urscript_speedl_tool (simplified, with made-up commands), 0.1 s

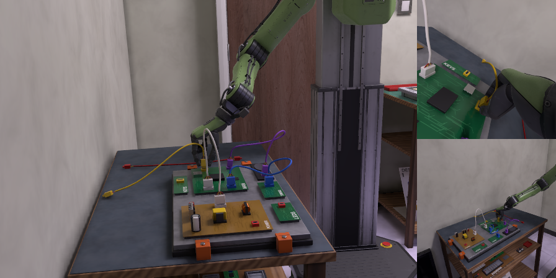R -38 431 1287, -9 99 -10, -99 -10 -12, 6, tips 14 31 124, 16 60 125, 6 45 63, -10 44 56. Base. Camera 1271, -1 27 96, 100 5 0

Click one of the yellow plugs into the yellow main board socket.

speedl(in_tool([-0.059, 0.069, -0.129, -0.24, -0.41, -0.11]), a=5)
rq_move(255)
set_thumb([0.000, 0.000, 0.000])
set_index([0.000, 0.000, 0.000])
set_middle([0.000, 0.000, 0.000])
set_ring([0.000, 0.000, 0.000])
set_base([0.000, 0.000, 0.00])
